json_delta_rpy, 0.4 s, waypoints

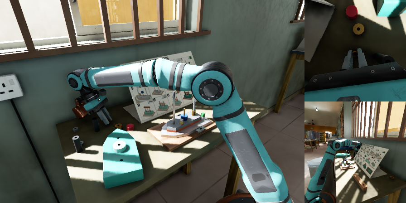R 613 500 20, -29 -33 -90, -75 66 0, 16. Camera -101 584 448, 82 -37 -44, -43 -90 -5

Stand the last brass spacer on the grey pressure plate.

{"arm": {"position": {"x": -18.3, "y": -12.9, "z": 70.1}, "rotation": {"roll": 2.6, "pitch": -2.5, "yaw": 7.1}, "grip": 0.10}}
